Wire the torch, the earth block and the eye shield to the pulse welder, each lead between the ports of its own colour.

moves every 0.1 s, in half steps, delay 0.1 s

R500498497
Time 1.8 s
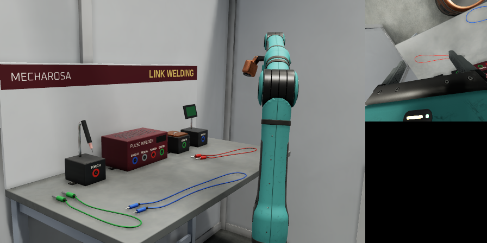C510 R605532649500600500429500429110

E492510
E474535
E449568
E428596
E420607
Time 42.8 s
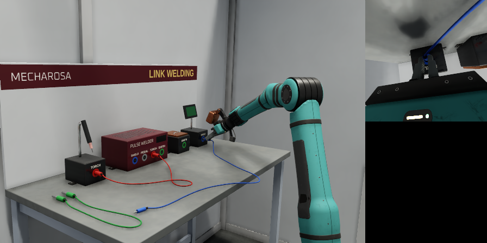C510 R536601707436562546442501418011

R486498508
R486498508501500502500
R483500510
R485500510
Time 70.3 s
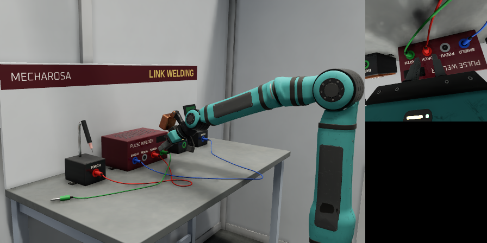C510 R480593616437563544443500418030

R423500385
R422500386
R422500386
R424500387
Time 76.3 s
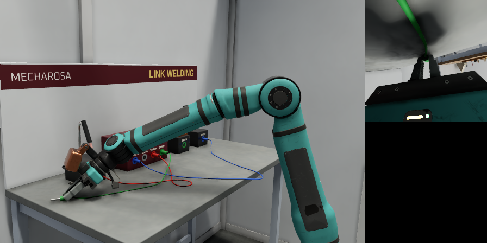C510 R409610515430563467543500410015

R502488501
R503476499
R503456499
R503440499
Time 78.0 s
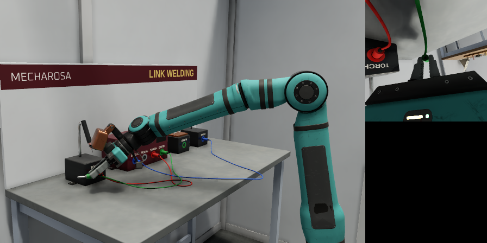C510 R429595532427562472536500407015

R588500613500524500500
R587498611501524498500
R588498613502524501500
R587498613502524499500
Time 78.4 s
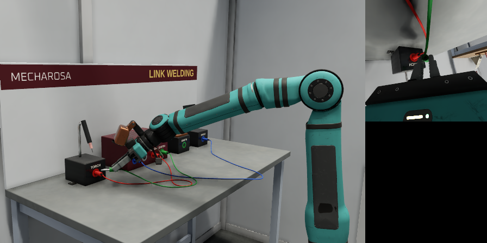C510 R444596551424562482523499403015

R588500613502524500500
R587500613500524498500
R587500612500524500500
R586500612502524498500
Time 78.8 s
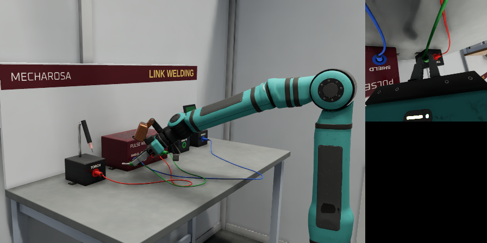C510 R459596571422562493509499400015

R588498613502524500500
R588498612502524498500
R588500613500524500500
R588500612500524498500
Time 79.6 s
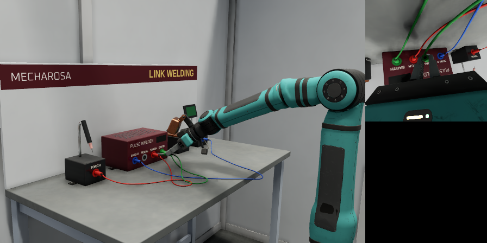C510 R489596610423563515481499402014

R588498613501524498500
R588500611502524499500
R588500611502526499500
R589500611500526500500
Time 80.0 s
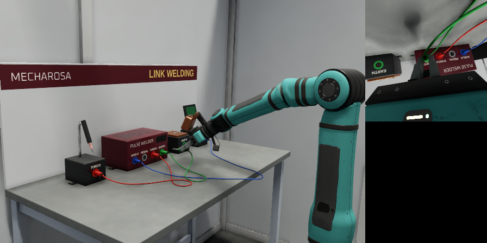C510 R505596630426563525467500405014

R586500612500524500500
R581502611502524499500
R553510608502524499500
R519518598502524499500
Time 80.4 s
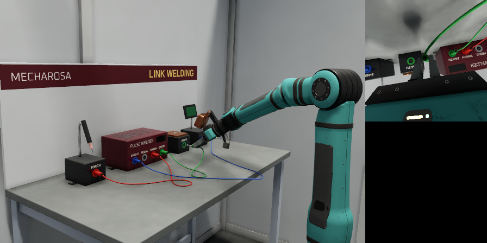C510 R520597649430563535454499411014

R483524576502518499500
R467524553502514499500
R471514526
hold
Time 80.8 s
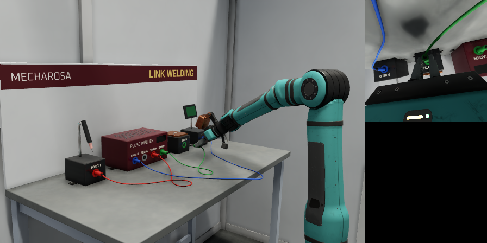C510 R520601664436563543444500417014

hold
hold
hold
hold
R499498498
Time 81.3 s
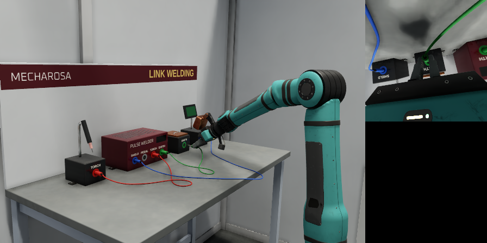C510 R518602665436563545443500418014

R498498497
hold
R498498497
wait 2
R491498504
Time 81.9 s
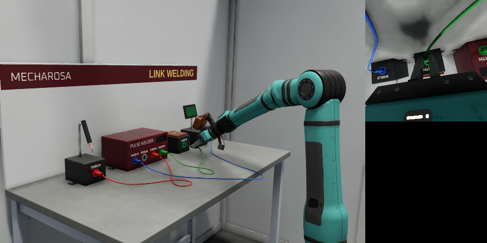C510 R518602665436563545443500418014

R482498510
R479498512
R484496509
R489494505
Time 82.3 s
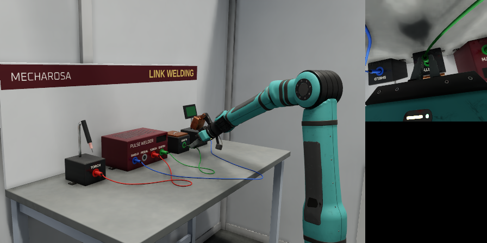C510 R515602667436563544443500418014

R489496505
R486498508
R482498510
R482498510
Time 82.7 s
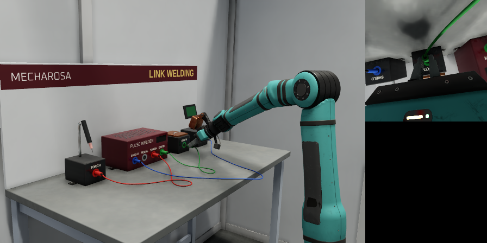C510 R513602668436563545443500418014

R482498510
R482498510501500502500
R481498511
R482498510
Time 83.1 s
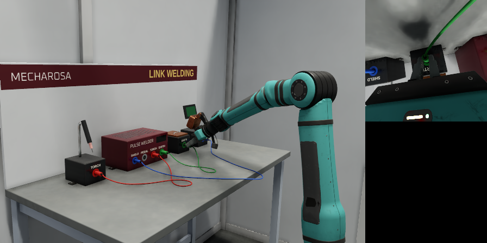C510 R511602670436563545443500418014

R479498512
R478500513502500503500
R479500512
R481500511
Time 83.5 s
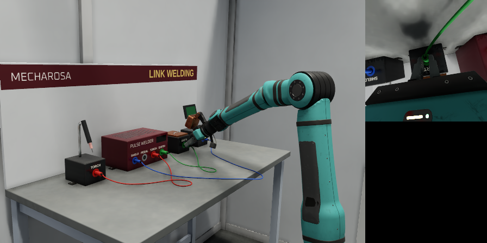C510 R509602672436563545443500418014

R484500509
R484500509502500503500
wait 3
R492500503501500502500
R500498497500500500500
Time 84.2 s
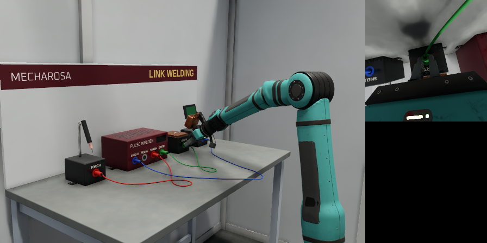C510 R508602672436563544443500418014

R502498496
hold
hold
R499498496500500500516
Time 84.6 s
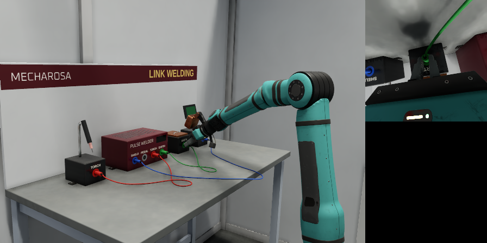C510 R508602672437563544443500418014

hold
hold
hold
R503494498
R511484492
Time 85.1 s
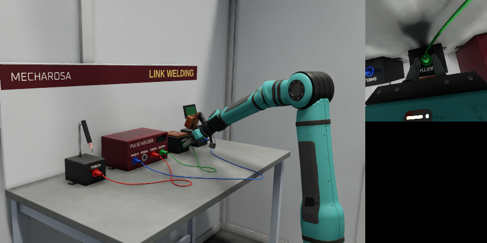C510 R508602672437563544443500418030

R523468481
R538450471501498502500
R548436461501496502509
R560426453501488502500
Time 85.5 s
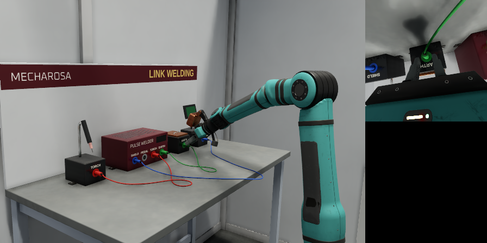C510 R512598669436563544443500418030

R566418447501482502516
R572414442502476503500
R574410440502474503508
R575410439503472505500
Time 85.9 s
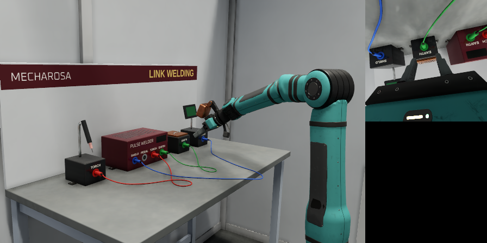C510 R523585661432562539450500413048

R574408439502472504509
R575410439502472504500
R572410440502472504505
R567420446501474504500
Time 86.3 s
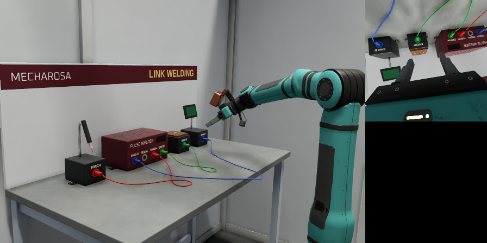C510 R536569651424559528466500406065

R554432453499478504500
R533458470
hold
R503494495500498500500
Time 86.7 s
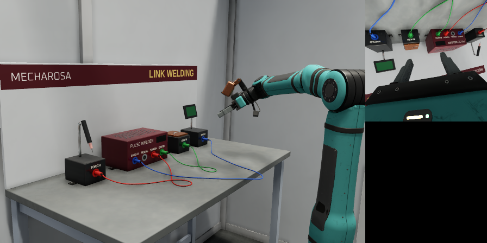C510 R546557642420557518478500402070

hold
hold
hold
hold
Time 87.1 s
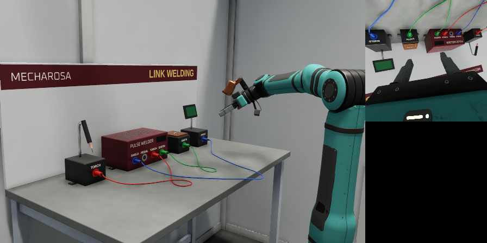C510 R547556642420557517479500402070

hold
hold
hold
hold
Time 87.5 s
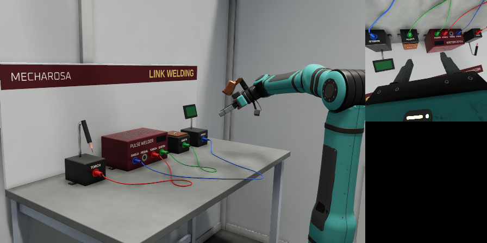C510 R547556642420557517479500402070

hold
hold
hold
hold
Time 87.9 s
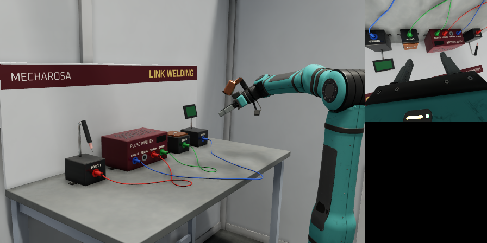C510 R547556642420557517479500402070

done
